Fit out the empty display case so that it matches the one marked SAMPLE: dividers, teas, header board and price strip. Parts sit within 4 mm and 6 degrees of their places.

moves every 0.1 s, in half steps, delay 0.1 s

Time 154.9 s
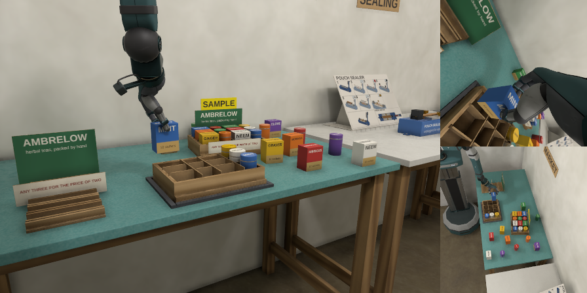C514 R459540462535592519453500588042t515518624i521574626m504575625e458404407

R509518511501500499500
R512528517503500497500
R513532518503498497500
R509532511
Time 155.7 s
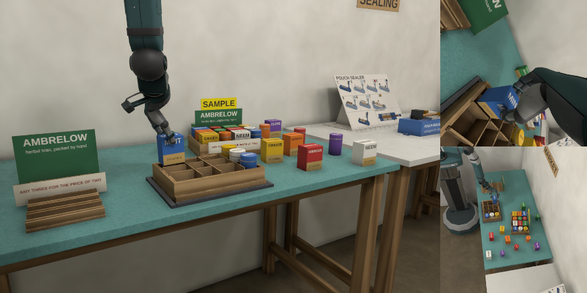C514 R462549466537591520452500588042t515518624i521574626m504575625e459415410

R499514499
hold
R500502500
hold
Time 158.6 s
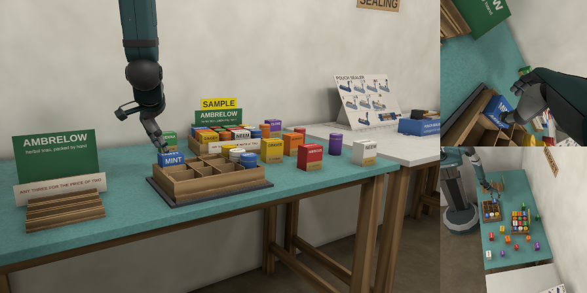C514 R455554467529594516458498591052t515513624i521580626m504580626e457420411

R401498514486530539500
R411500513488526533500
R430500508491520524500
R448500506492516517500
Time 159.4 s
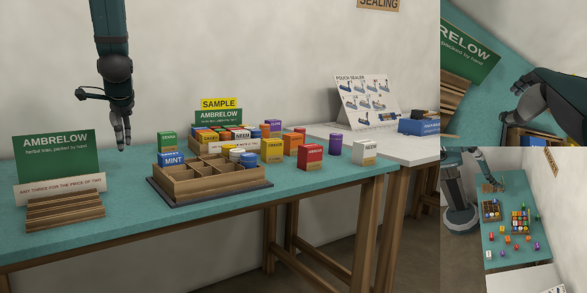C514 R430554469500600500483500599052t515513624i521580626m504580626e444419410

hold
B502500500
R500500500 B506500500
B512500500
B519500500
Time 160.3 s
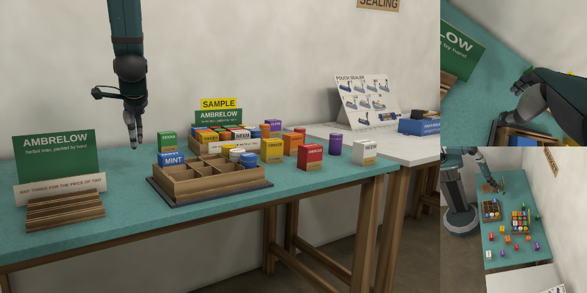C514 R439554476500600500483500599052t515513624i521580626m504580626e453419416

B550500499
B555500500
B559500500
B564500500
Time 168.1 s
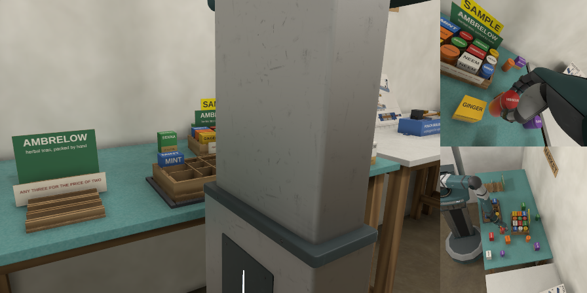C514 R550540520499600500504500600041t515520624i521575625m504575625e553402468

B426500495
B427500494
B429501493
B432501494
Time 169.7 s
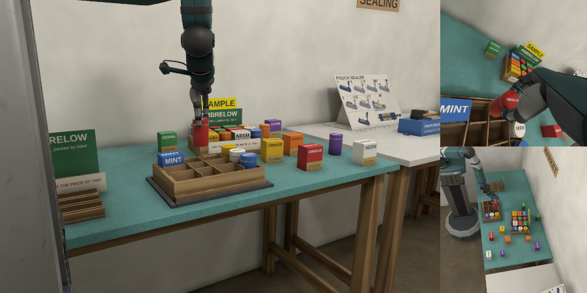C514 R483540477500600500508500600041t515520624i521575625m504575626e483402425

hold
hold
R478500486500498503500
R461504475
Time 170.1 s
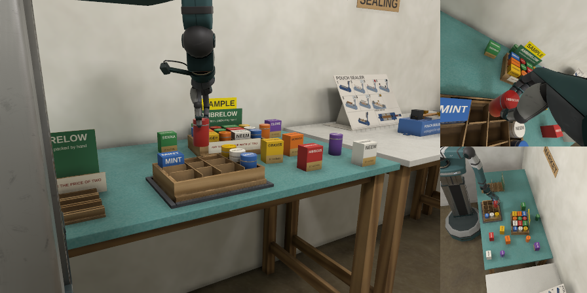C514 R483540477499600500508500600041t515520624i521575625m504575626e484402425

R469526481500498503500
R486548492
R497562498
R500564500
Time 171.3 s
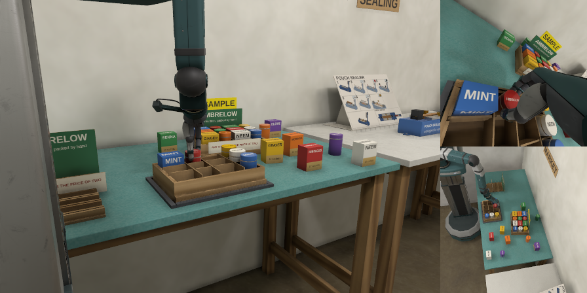C514 R478562474497600500507500600041t515520624i521575625m504575625e480423431

R500502500t500504500i500498500m500498500
Rt499500500i499500500m500501500
Rt500498500i500502500m500502500
Rt500496500i500504500m500505500
Rt500496500i500504500
Ri500502500
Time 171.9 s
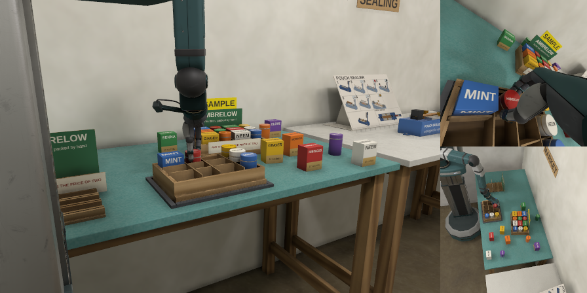C514 R478563474497600500507500600045t515517624i521578626m504577626e480423431

Rt500498500
hold
R500486500
R500462500
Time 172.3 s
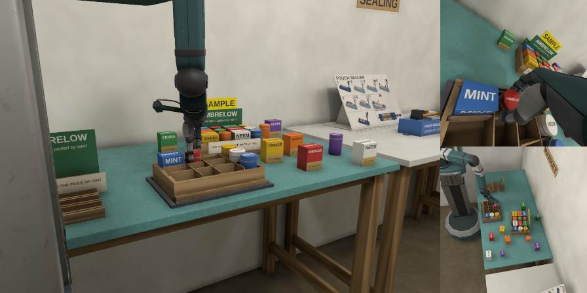C514 R478562474497600500507500600051t515514625i521580626m504580626e480423431

R506452489501490493500
R513460470500474477500
R523476454499458466500
R528490445498450460500
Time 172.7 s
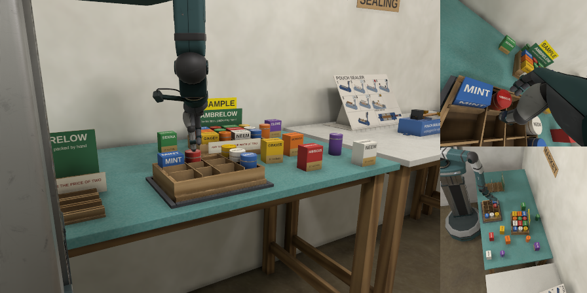C514 R480554470508600501494500600051t515514625i521580626m504580626e481415429

R527496443499450459500
R526498447500454462500
R523500454497462468500
R519500466499472476500
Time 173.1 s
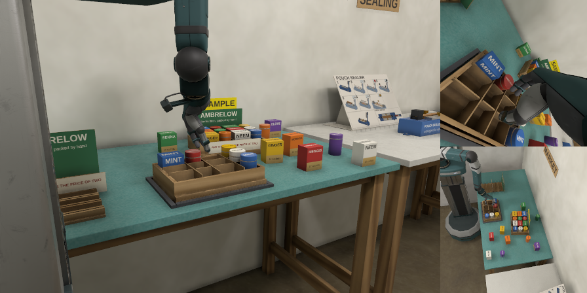C514 R486553459534594508461506592051t515514625i521580626m504580626e483412429

R510500480500482484500
hold
R501500498
hold
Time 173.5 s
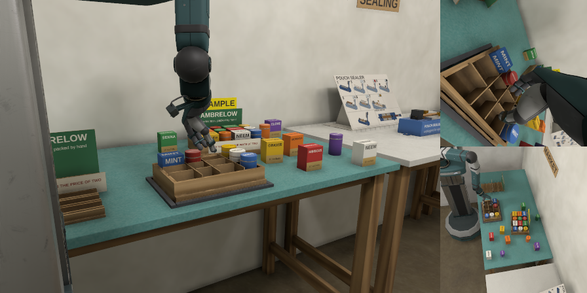C514 R489553456542590512452511587051t515514625i521580626m504580626e484412429

hold
B502500499
B507500499
B516500498
B525500498
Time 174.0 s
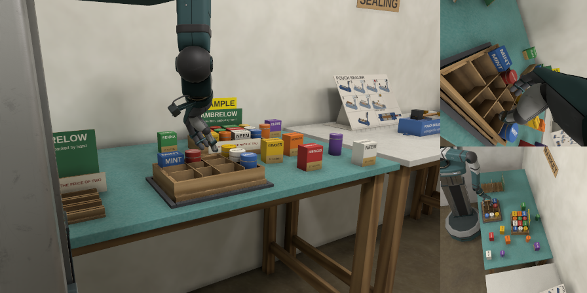C514 R490552456542590512452511587051t515514625i521580626m504580626e485412429

R504502501 B533500497
B540500496
B547500495
B554500494
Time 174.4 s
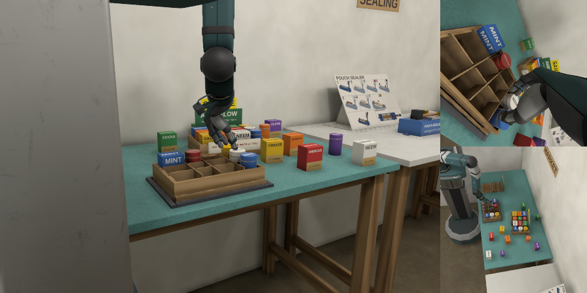C514 R505553463542590511453511588051t515514625i521580626m504580626e497412435

B559500494
B564500493
B567499493
B571499492
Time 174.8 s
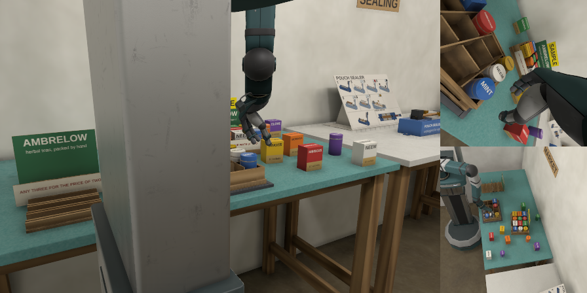C514 R529553474542590510455511589051t515514625i521580626m504580626e520412446

B572499493
B573500494
B573500494
B572499493
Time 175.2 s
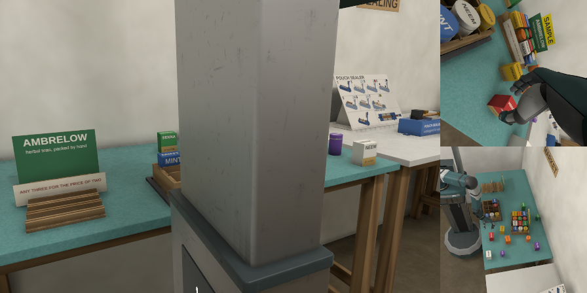C514 R559553487542590509457511589051t515514625i521580626m504580626e549412458

B569499492
B566499494
B562500495
B557500495
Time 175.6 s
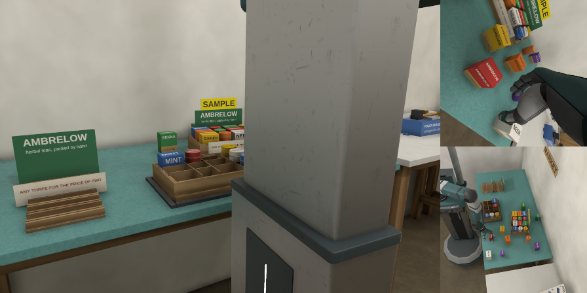C514 R588553498542590508459511590051t515514625i521580626m504580626e578412470

B551500495
B544500494
B537500496
B529500497
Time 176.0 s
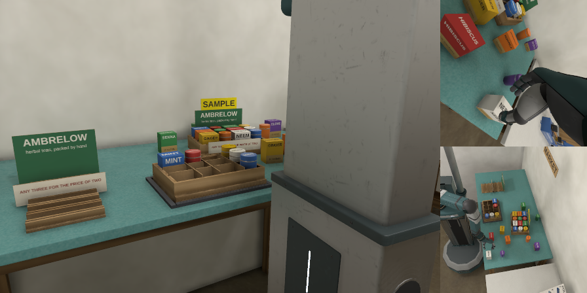C514 R609553506542590508460511591051t515514625i521580626m504580626e599412479

B521500498
B513500498
hold
hold
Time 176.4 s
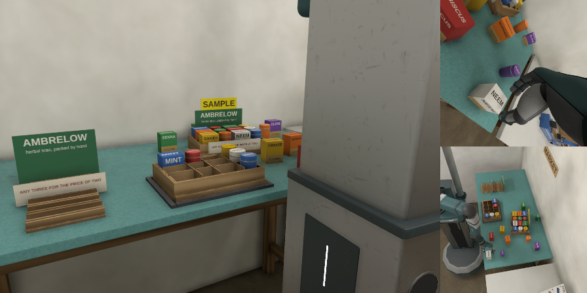C514 R617553509542590508461511591051t515514625i521580626m504580626e609412483

hold
hold
hold
hold
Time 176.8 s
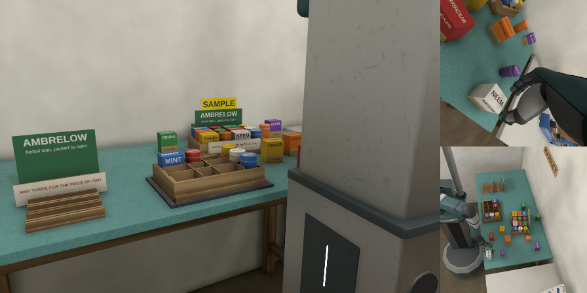C514 R616553509543590508461511591051t515514625i521580626m504580626e609412483

hold
R493522496t500498500i500502500m500502500
R490542493499500502500t500497500i500503500m500503500
R493548496t500497500
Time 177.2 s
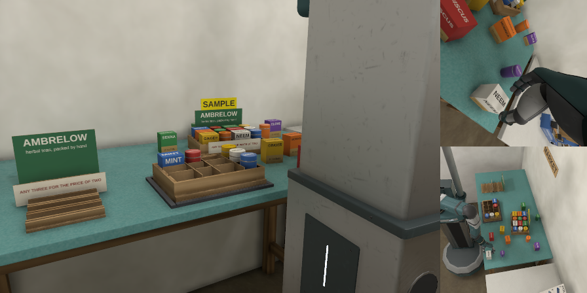C514 R615556508542590508460511591053t515513625i521581626m504581626e609414483

R497540498
R498530499
R500520500
R500512500
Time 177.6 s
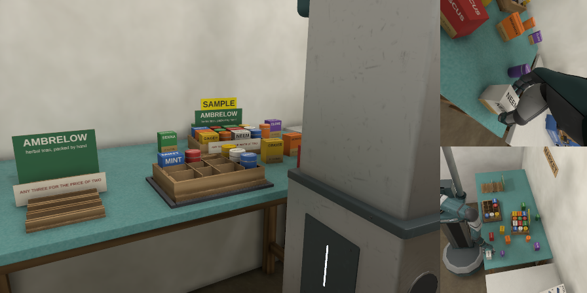C514 R615563508542591507460511591057t515511625i521583626m504583626e608422484

hold
hold
hold
Rt500506500i500490500m500495500
hold
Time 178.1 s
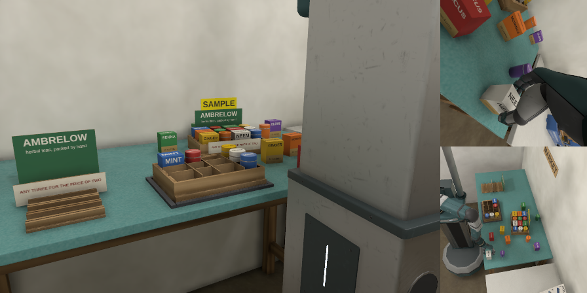C514 R615564508542591507460511591056t515511625i521582626m504583626e608424485

Ri500495500m500495500
Rt500504500i500497500m500494500
Rt500499500i500498500m500498500
Rt500503499i500495499
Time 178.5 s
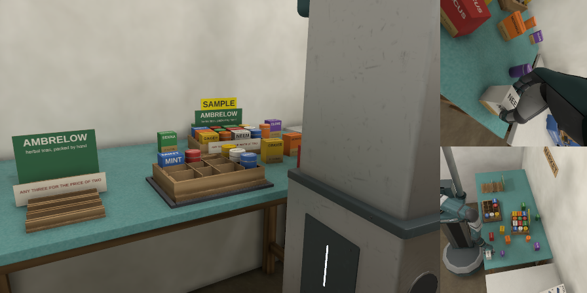C514 R615564508542591507460511591045t515516625i521575626m504576626e608424485

Rt500508499i500493499m500499499
Ri500494499
R500488500t501509499i500493499m500498499
R500466500m500498500
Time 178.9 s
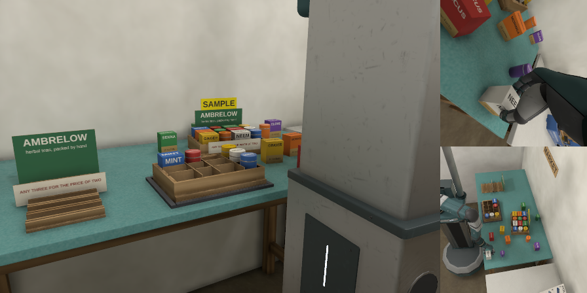C514 R615564508542591507460511591043t515517624i521574626m504575625e608424485

R500440500
R498418499
R505412496500502500500
R519422493500504500500
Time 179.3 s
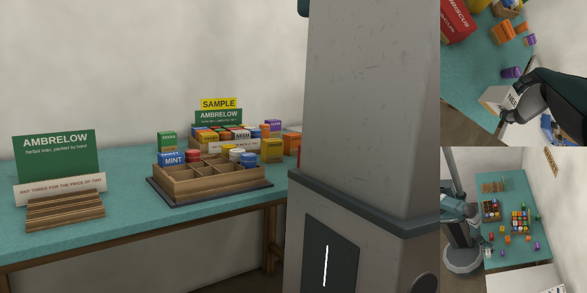C514 R615551508542591508460511591043t515517624i522574626m504575625e608413483

R528444490500508500500
R529470488500508500500
R524486489500506500500
R513496494
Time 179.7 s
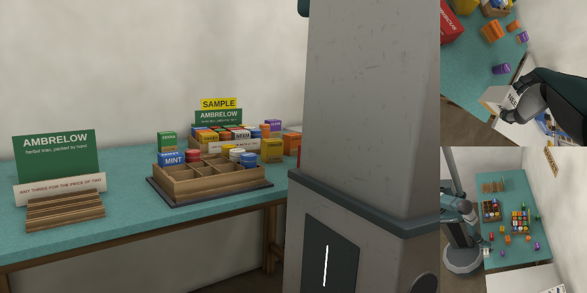C514 R620541506542591506465511593043t515517624i522574626m504575625e611400478

hold
hold
hold
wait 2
B496500500
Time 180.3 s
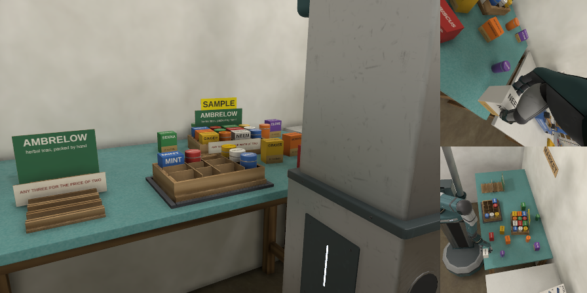C514 R621540506542590505466511593043t515517624i522574626m504575625e612400478

B488500501
B478500502
B469500504
B462500505
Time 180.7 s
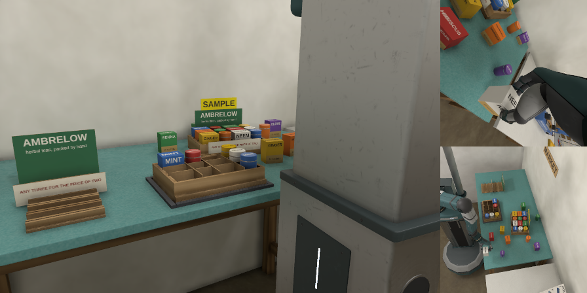C514 R615540503542591505465511593043t515517624i522574626m504575625e607400476

B454500506
B448500506
B441500507
B437499508
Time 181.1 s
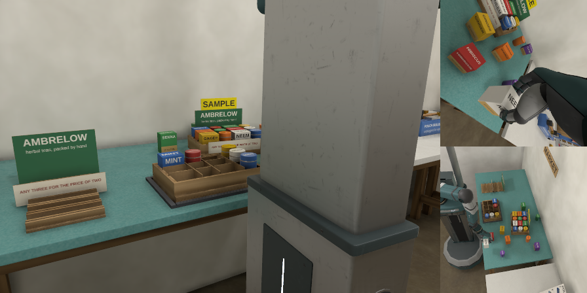C514 R595540496542591506464511593043t515517624i522574626m504575625e589400469

B432499508
B430499507
B428500506
B428499507
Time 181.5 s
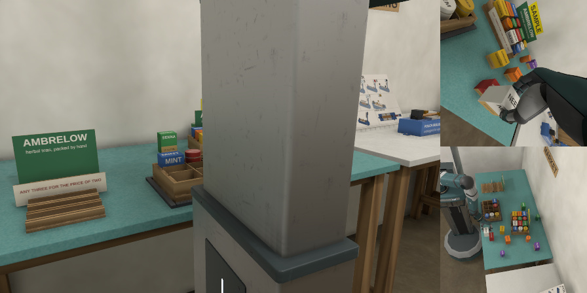C514 R566540485542590507462511592043t515517624i522574626m504575625e562400458

B428499508
B429499508
B432500506
B437500506
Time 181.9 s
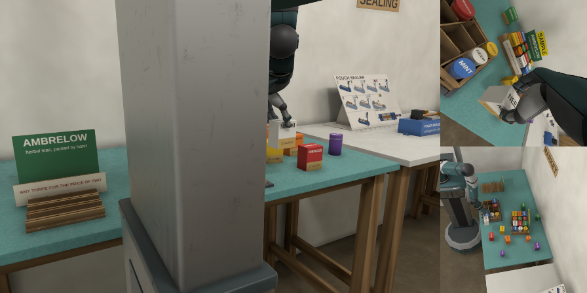C514 R536540472542590508460511591043t515517624i522574626m504575625e533400446

B442500507
Rt502508499i499493499m500498499 B448499507
B454500506
B462500503
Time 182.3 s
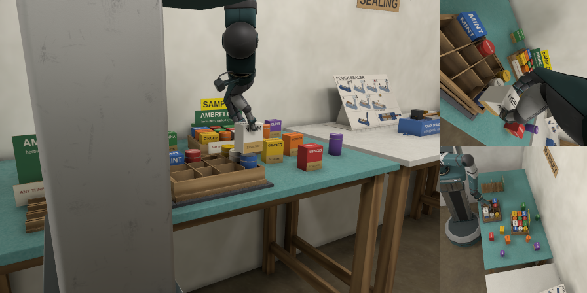C514 R512540462542590509458511590042t516517624i521574626m504575625e509400435

B470500502
B479500503
B488500502
hold
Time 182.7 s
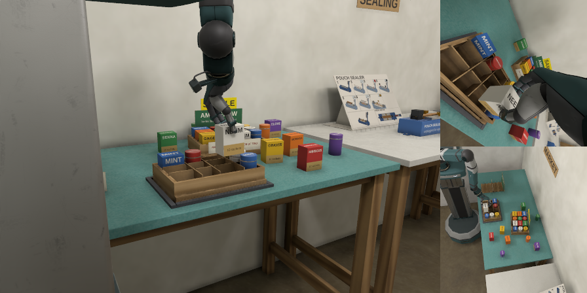C514 R502540457542590509457511590042t516517624i521574626m504575625e496400429

hold
hold
hold
hold
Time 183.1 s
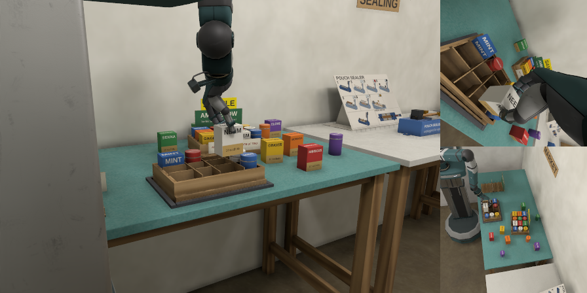C514 R502540457542591509457511590042t516517624i521574626m504575625e495400428

R500504503502502501500
R503514505504502501500t499508499
R503532505
R500548503
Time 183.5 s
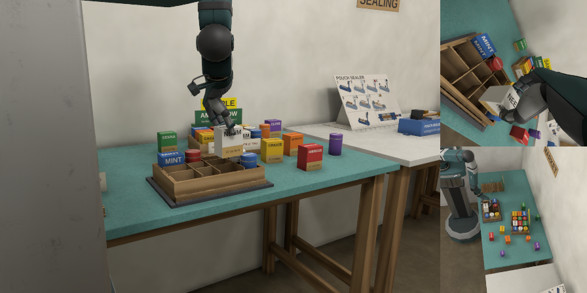C514 R502542457541590510458509590042t516517624i521574626m504575625e495401429

R500556500
R500558500
R500556500
R500554500
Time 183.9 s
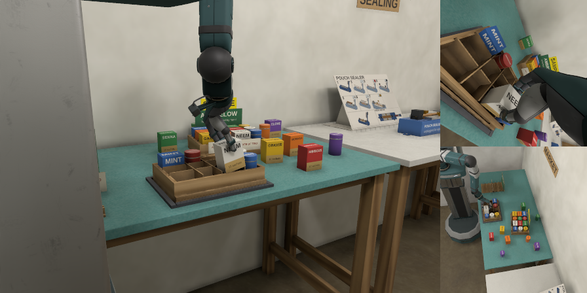C514 R502554458541590510458509590042t515517624i521573626m504575625e496413432

R500546500
R503534500
R503518500
R500508500
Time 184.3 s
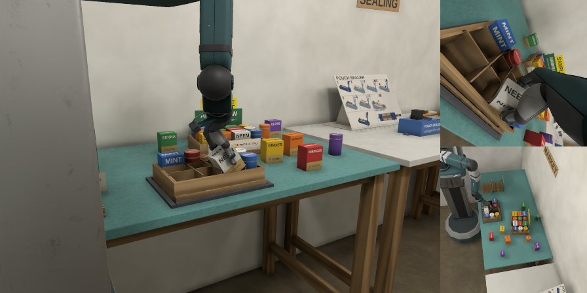C514 R502562457542590511458509590042t514516624i521573625m504575625e496422434

hold
Rt503509499
R500500500
R500488500
R500474500
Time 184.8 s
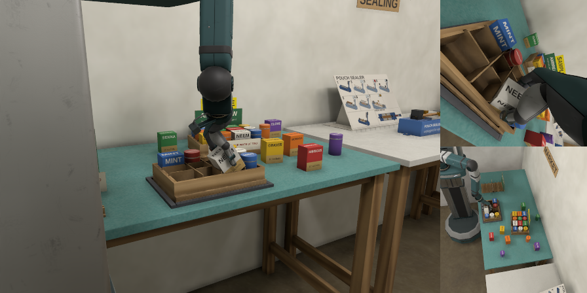C514 R502562457541590511458509590042t515516624i521573626m504575625e496422434

R501462498
R501458498
R501464498
R500472500
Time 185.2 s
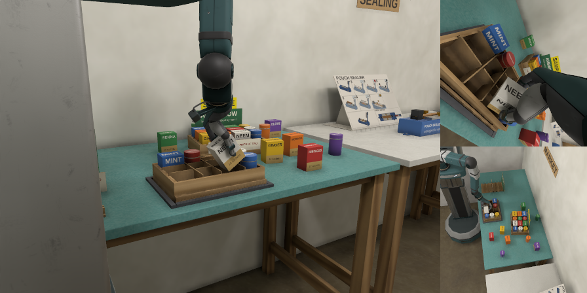C514 R502554457541590511458509590042t516516624i521573626m504575625e496416433

R500484500
hold
hold
hold
R481490498499502504500
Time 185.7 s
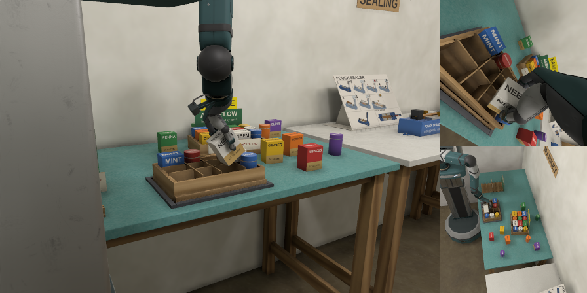C514 R502552457541590510458509590042t516516624i521573626m504575625e496412432

R458480498500504510500t500509499m500499500
R427476496499504517500
R402478495497506523500
R389482492495506526500
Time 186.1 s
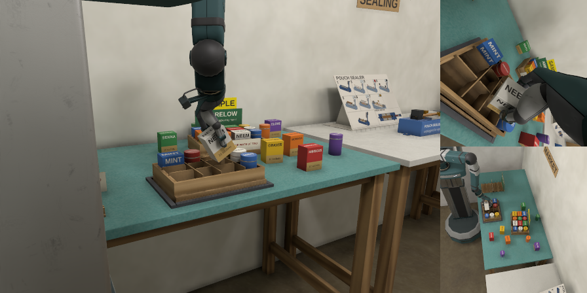C514 R493549457535593509459506591042t515517624i521573626m504575625e490408432

R383484490493506528500
R381490483492506527500
R381496480490506525500
R383502477490506525500
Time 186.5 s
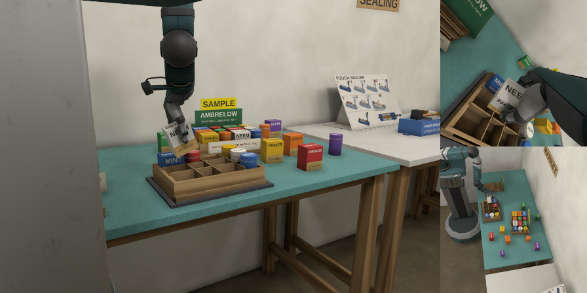C514 R469546454518598504463503593042t515517624i521573626m504575625e474404430

R382504476489508524500
R383506474487508523500
R386506474488508521500
R397506475488506519500
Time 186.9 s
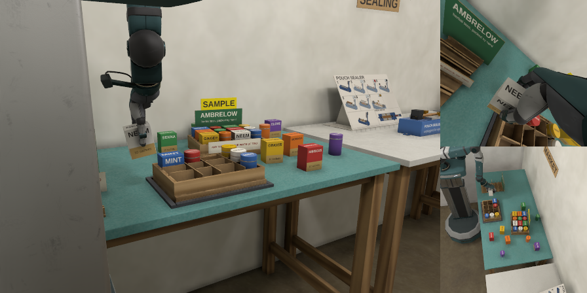C514 R445546450501600495467505594042t515517624i521573626m504575625e458404426

R412504479490506515500
R436502485491506511500
R456502488494504508500
R475502493
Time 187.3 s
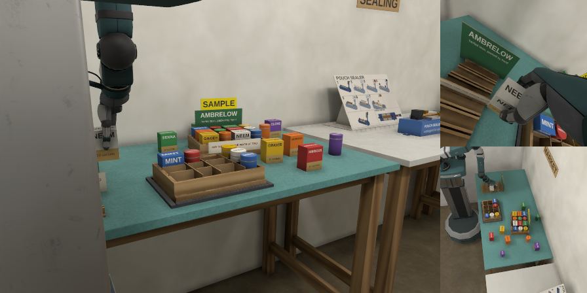C514 R427548445489599488471509595042t515517624i521573626m504575625e447406421

hold
hold
R501498498
B500500499
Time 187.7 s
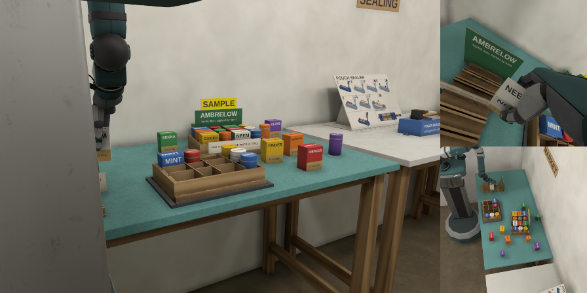C514 R423548444488598487471509595042t515517624i521573626m504575625e445406420

B503500493
B507500481
B513500467
B517499453
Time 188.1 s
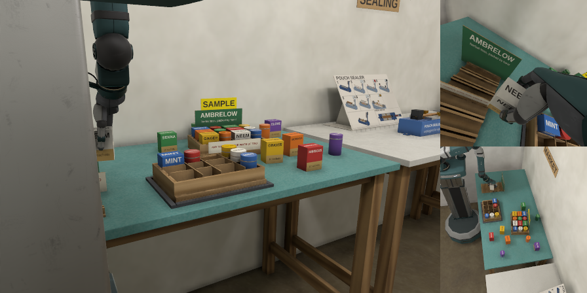C514 R426548446488598487473509596042t515517624i521573626m504575625e448406421

R504500501 B522499442
B525498433
B527498428
B528498424
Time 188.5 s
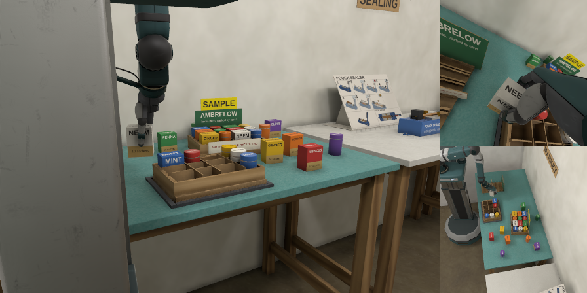C514 R452548455486598489489509599042t515517624i521573626m504575625e469406428

B529498424
B529498424
B528498428
B525498435
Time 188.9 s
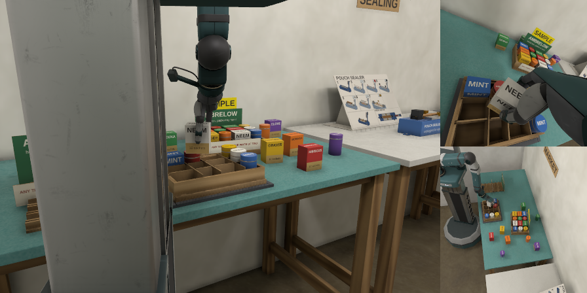C514 R489548462483598493511509599042t515517624i521573626m504575625e499406431

B521499444
B517499455
B512499467
B507499480
